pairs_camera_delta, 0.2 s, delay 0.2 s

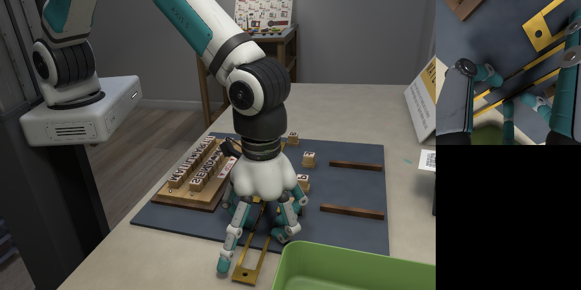R 81 143 594, 10 89 45, 93 8 -36, 38, tips 0 -27 133, 111 -36 131, 15 22 133, -15 22 133, -110 -36 132. Base. Camera 408, -10 -89 -45

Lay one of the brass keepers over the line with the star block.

position x=+0 y=-5 z=-2 grip=-15 thumb thumb_x=+0 thumb_y=+4 thumb_z=-2 index index_x=-7 index_y=+2 index_z=+6 middle middle_x=-1 middle_y=-3 middle_z=-2 ring ring_x=+2 ring_y=-4 ring_z=-2 little little_x=+9 little_y=+3 little_z=+7 | base forward=+0 left=+0 turn_left=+0.0
